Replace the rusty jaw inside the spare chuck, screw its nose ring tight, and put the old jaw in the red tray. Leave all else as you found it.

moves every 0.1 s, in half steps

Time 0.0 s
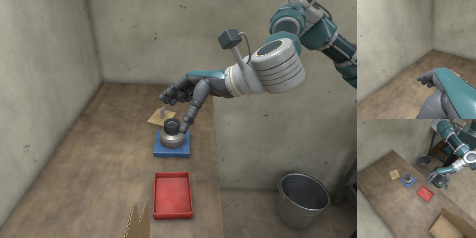C536 R496573359434571477464496593096t515488623i521606624m504606625r487607622l472604602e575540419

R502500498
R502496498
R504486497e498488498
R504470497e498472498
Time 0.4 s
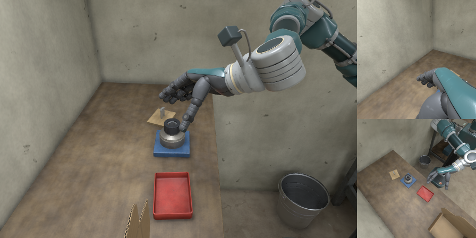C536 R496571359434571477464496593096t515488623i521606624m504606625r487607622l472604602e575539419

R504458497e498460498
R502450500e500456498
R502442500e502454498
R504448497e500456498
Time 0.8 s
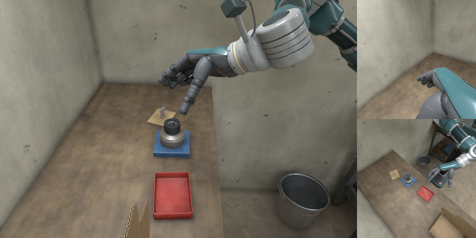C536 R496561360434571477464496593096t515488623i521606624m504606625r487607622l472604602e576529419

R504454497e498458498
R502456498e498458498
R502454498e500458498
R504458497e498460498
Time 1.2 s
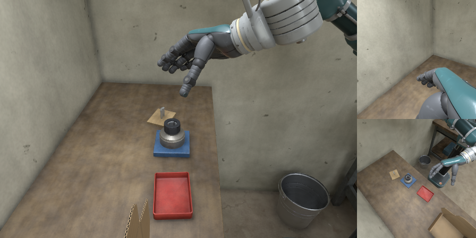C536 R496551360434571477464496593096t515488623i521606624m504606625r487607622l472604602e576520419

R504458497e498460498
R502458498e498460498
R502456498e500458498
R504456497e498460498
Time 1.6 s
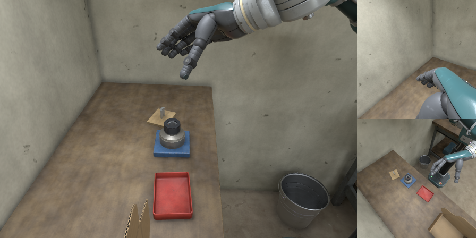C536 R496543360434571477464496593096t515488623i521606624m504606625r487607622l472604602e576511419

R504460497e498460498
R504470497e496464499
R504482497e496478499
hold
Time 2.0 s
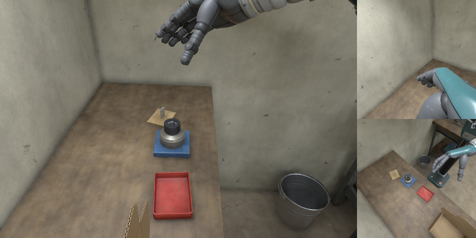C536 R496538359434571477464496593096t515488623i521606624m504606625r487607622l472604602e575503419

R502500498
R502498498
hold
hold
B503501500
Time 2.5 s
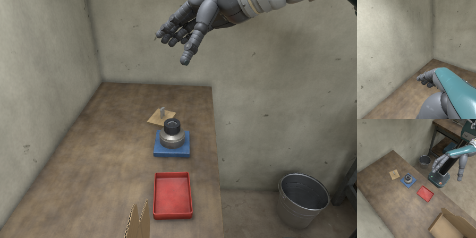C536 R496538359434571477464496593096t515488623i521606624m504606625r487607622l472604602e575503419

B511504500
B522508500
B533512500
B540515500
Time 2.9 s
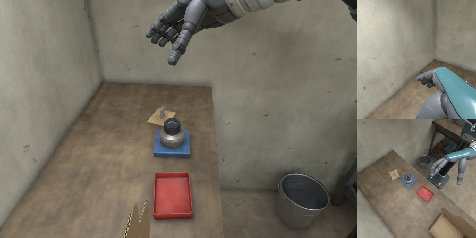C536 R489537357434571477464496593096t515488623i521606624m504606625r487607622l472604602e567504416

B544516501
B543516501
B539515500
B532512499
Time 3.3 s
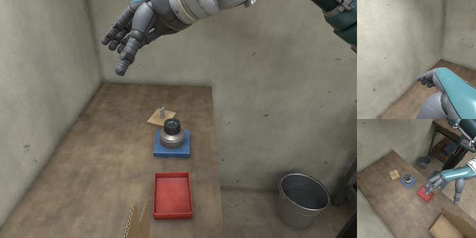C536 R469538350434572477464496593096t515488623i521606624m504606625r487607622l472604602e550503410

B523508500
B512504500
hold
hold
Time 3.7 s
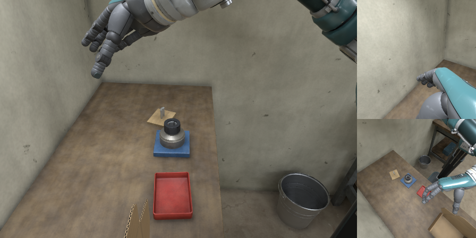C536 R463538348434571477464496593096t515488623i521606624m504606625r487607622l472604602e543503408

hold
hold
hold
hold
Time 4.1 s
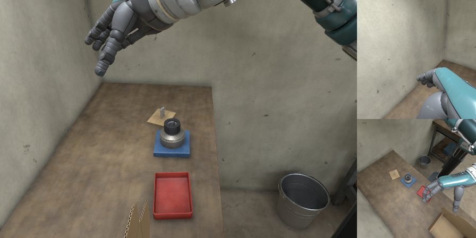C536 R464537349434571477464496593096t515488623i521606624m504606625r487607622l472604602e543504408

hold
hold
hold
hold
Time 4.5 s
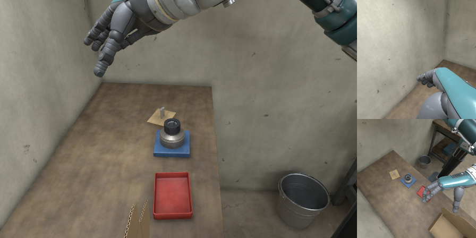C536 R464537348434571477464496593096t515488623i521606624m504606625r487607622l472604602e543503408

hold
Rr500498500
Ri501500500m501500500r500475500l501490505
Ri502500500m502500500r501445484l504460505
Rr502440459l507437484
Ri502500500r503460446l506447458
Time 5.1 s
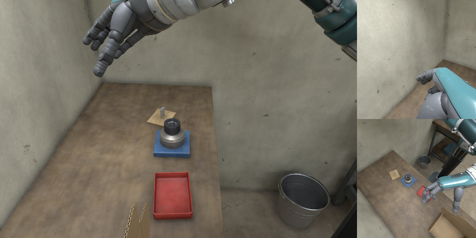C536 R464537348434571477464496593096t515488623i523605624m506606625r488554607l476565607e543503408

Rr501486460l503474456
Rr501498482l501496471
hold
hold
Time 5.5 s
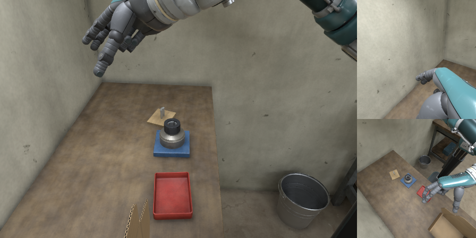C536 R464537348434571477464496593096t515488623i524605624m506606625r490540567l479539562e543503408

R503502495r500500499l500500498
R502510491495496497500
R501520484491492494500
R501530477488490490500e493514506
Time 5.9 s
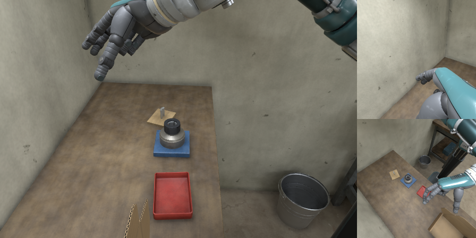C536 R464540347436572473462500592096t515488623i524605624m506606625r490540566l478539560e543505409

R502538469483488487500e491518506
R504546460477484486500e488524511
R507552456472482483500e487530515
R512556449467480480500e485536517
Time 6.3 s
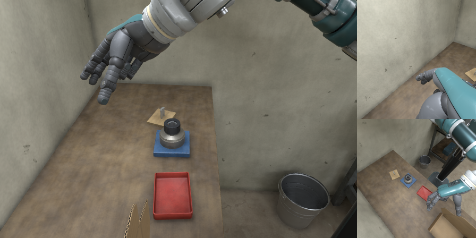C536 R464549339447573456453518586096t515488623i524605624m506606625r490540566l478539560e541509411

R515556442461478479500e486538519
R519554435455478479500e486540521
R525548432448478476500e484548524
R528540429442480475500e485554528
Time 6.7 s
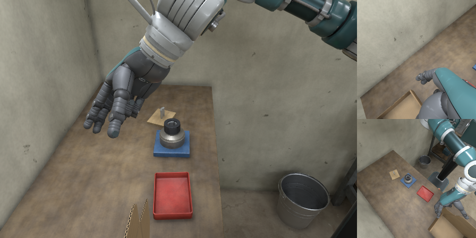C536 R469560325468561428447551568096t515488623i524605624m506606625r490540566l478539560e538517415

R529530431436482476500e486560529
R529514431430486476500e488564529
R530498437423494471500e490568529
R532480445413502465500e492574530
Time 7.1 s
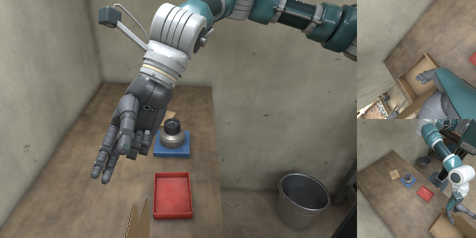C536 R475562311484524404456585529096t515488623i524605624m506606625r490540566l478539560e535529421

R532462457405510454500e497580535
R525446474396518442500e501588536
R518434498391524428500
R507430525387526419500
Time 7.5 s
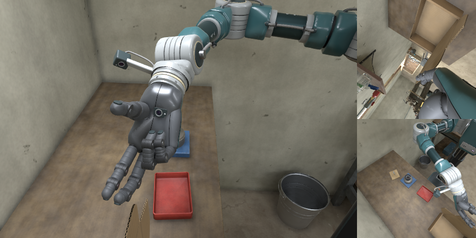C536 R479550306469464412494593464096t515488623i524605624m506606625r490540566l478539560e535545428

R493434557386528413500
R478446584385528409500
R469466608385526409500e534604538
R464492626386528413500e542608536
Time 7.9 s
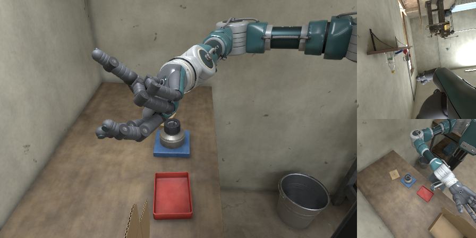C536 R473538324423448462525530408096t515488623i524605624m506606625r490540566l478539560e541562438

R463516640387528415500e548598535
R469540647389530418500e552586534
R478562651393532424500e556576533
R490582649398536429500e557568531
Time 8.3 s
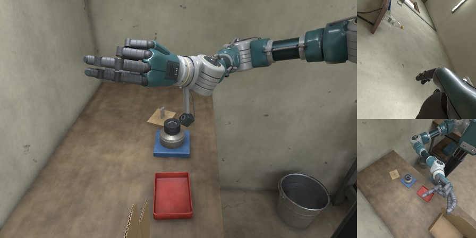C536 R464547356401493507498447415096t515488623i524605624m506606625r490540566l478539560e551579446

R505596642403538434500e559560531
R521604632408540439500e559552529
R535606623415544446500e559544529
R548606613423546451500e557536527
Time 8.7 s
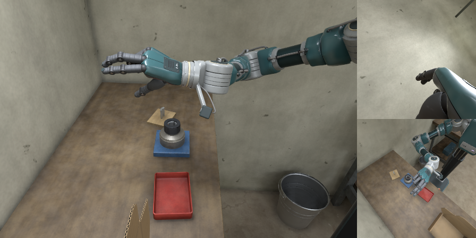C536 R467570385414547520449419469096t515488623i524605624m506606625r490540566l478539560e563589453

R560604602432546455500e556530525
R569598590438546458500e554524524
R575588579447546462500e549518521
R575576566454546466500e542514518
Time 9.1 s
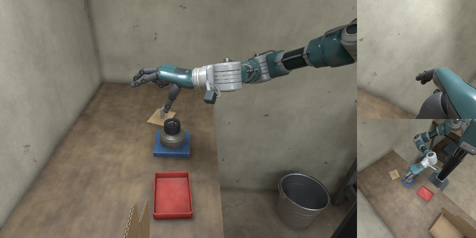C536 R481592405439578514426437523096t515488623i524605624m506606625r490540566l478539560e575595458

R575566556463542471500e540510516
R573556548470538473500e538508515
R570548541475536479500e533506514
R562538532480532482500e527504511
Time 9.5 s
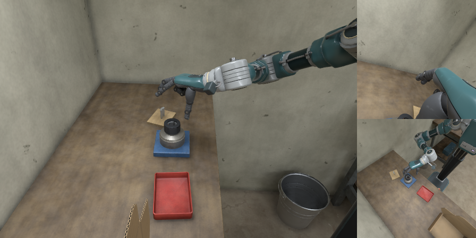C536 R496606416458590508427461556096t515488623i524605624m506606625r490540566l478539560e583597461

R552528526487526484500e522502510
R543520520489520486500e518500509
R533516514494516489500e514500507
R522508508497510495500
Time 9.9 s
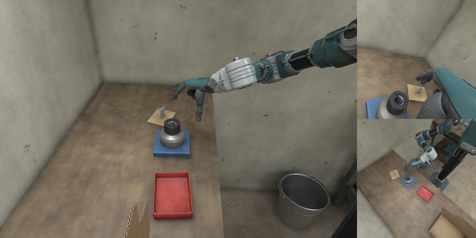C536 R505611421468595506434473570096t515488623i524605624m506606625r490540566l478539560e587597463

R513504502
R506500499500502498500
hold
hold
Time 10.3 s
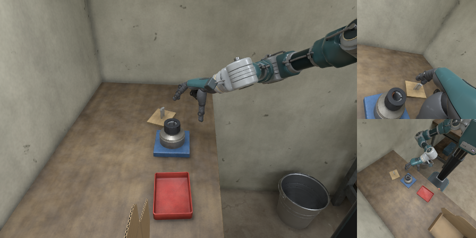C536 R507612422470595506435475572096t515488623i524605624m506606625r490540566l478539560e587597463

hold
hold
hold
R503498495
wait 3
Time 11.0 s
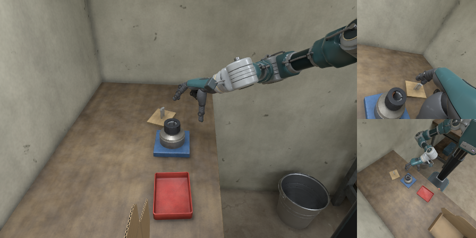C536 R507611421470595506435475572096t515488623i524605624m506606625r490540566l478539560e587597463

R490510502496510493500t500505501i500491501m500494500
R476522505493522487500t500511501i500486501m500489500
R466530505492528483500t500511501m500488500
R467532507492528481500t500506500i500496500m500495500
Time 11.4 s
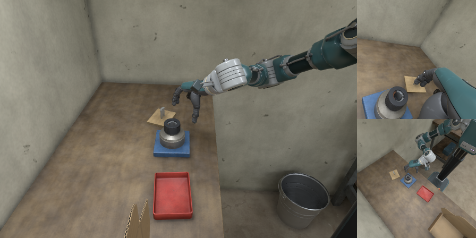C536 R503616422478597506443483580082t515497624i524593625m506597625r490540566l478539560e581600457

R467530509492528481500t500505500i500499500m500495500
R469530506492528481500t500504500i500498500m500498500e450490476
R470530504492530481500t500510501i500494500m500495500r500501498l501501498e442450504
R473530508492532483500t500502500i500499500m500499500r500501500l500501500e442432514
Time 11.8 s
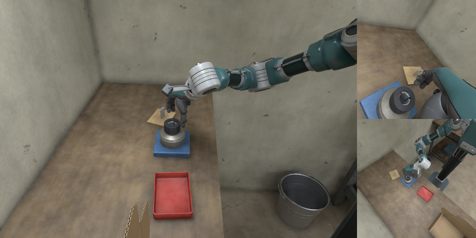C536 R496623424493600502459495591073t515503624i524590625m506592625r490540566l479539559e571598452

R482528510496534489500t500499500i500501500m500499500e451438510
R491528504496534493500i500503500r500500501l500500501e460450504
R496526501497534496500e465456501
R500524500500534498500e469462496
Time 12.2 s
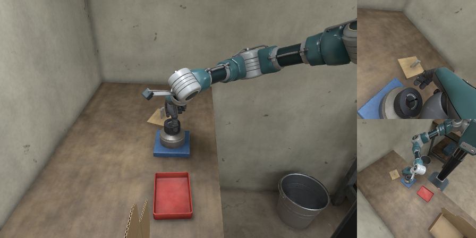C536 R493629425500600500482500598074t515503624i524591625m506591625r490541566l479539560e562587453

R502522500500534500500e474470493
R502518498500536500500e473470489
R501512496500558500500e456446483
R501504496500582500500e441428471
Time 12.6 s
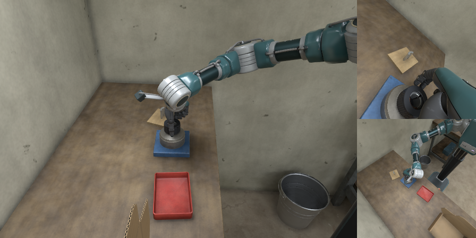C536 R493634425500600500513500599074t515502624i524591625m506591625r490541566l479539560e555579451

R500496498502596500500e446434464
R502494500500594500500e456452464
R502496500500560500500
R504496499500524500500
